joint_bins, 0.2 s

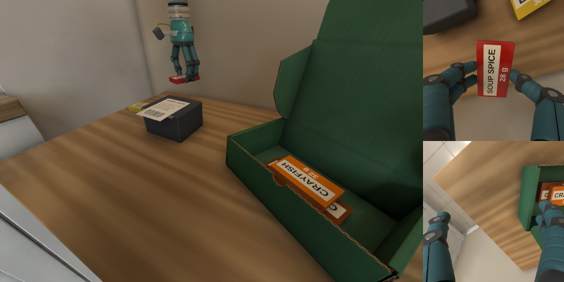R joints 89 58 -71 127 90 -85 11, 350 -111 144, 1 4 -100, 23 97 5, 126, tips 0 -75 146, 12 74 147, -12 74 146. L joints 63 78 -52 67 90 -86 -91, 500 531 113, 0 0 -100, 8 100 0, 44, tips 0 31 145, 12 -30 146, -12 -30 146. Torso joints 473. Base. Head 46 35. Camera 169 63 242, 57 59 -57, 72 -70 0

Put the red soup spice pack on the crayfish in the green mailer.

128 128 128 128 128 128 128 255 128 128 128 128 128 128 128 128 128 128 129 128 129 128 128 128 60 128 128 128 128 128 128 128 128 128 128 128 128 128 128 128
